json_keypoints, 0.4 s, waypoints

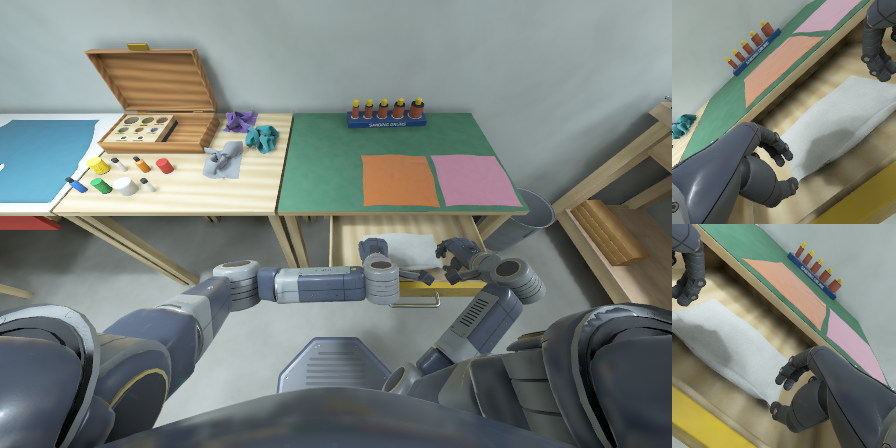R 384 -324 780, 9 1 -100, 99 10 9, 23, tips 15 28 124, 24 65 125, 6 65 125, -10 40 66, -21 39 59. L 384 -118 780, 10 -1 -99, -99 10 -10, 22, tips 15 -28 125, 24 -65 126, 7 -65 125, -10 -40 66, -22 -39 60. Base. Head 0 56. Camera 103 -1 1399, 56 0 -83, 0 -100 0
{"right": {"points": [373.2, -325.4, 899.7, 363.3, -326.0, 778.2, 405.4, -321.7, 782.2], "thumb": [14.8, 27.9, 124.1], "index": [23.6, 65.5, 125.1], "middle": [6.5, 65.5, 125.1], "ring": [-9.9, 40.4, 66.1], "little": [-21.1, 39.0, 59.5]}, "left": {"points": [372.1, -116.9, 899.7, 363.2, -115.9, 778.2, 405.1, -120.1, 782.5], "thumb": [15.3, -28.0, 124.7], "index": [24.0, -65.4, 125.5], "middle": [6.5, -65.3, 125.4], "ring": [-9.9, -40.0, 65.6], "little": [-21.5, -39.4, 59.6]}, "base": [0.0, 0.0, 0.000], "head": [-0.001, 0.978]}

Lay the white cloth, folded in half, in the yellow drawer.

{"right": {"points": [378.2, -325.1, 932.1, 365.8, -326.2, 810.9, 408.0, -321.6, 814.0], "thumb": [14.8, 28.1, 124.1], "index": [23.4, 65.8, 125.0], "middle": [6.4, 65.4, 125.1], "ring": [-9.9, 40.5, 65.5], "little": [-20.8, 38.9, 59.5]}, "left": {"points": [377.8, -116.9, 931.6, 366.2, -115.5, 810.3, 408.1, -119.7, 813.6], "thumb": [15.3, -28.0, 124.3], "index": [23.8, -66.1, 125.3], "middle": [6.9, -64.8, 125.2], "ring": [-10.0, -40.4, 65.3], "little": [-21.0, -39.5, 59.0]}, "base": [-0.2, 0.1, 0.000], "head": [0.000, 0.978]}
